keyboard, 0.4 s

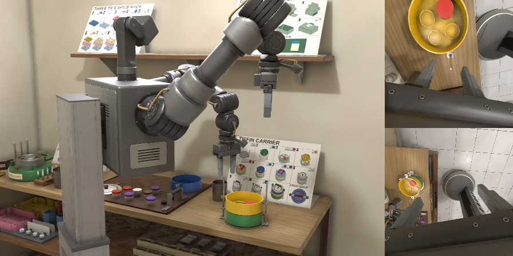R 236 200 1327, 0 100 0, -20 0 -98, 110. L 141 509 1697, 0 100 0, -83 0 -56, 51. Camera 715, 0 19 98, 100 0 0

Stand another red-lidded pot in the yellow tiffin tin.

L> a73 f16 w55 e2
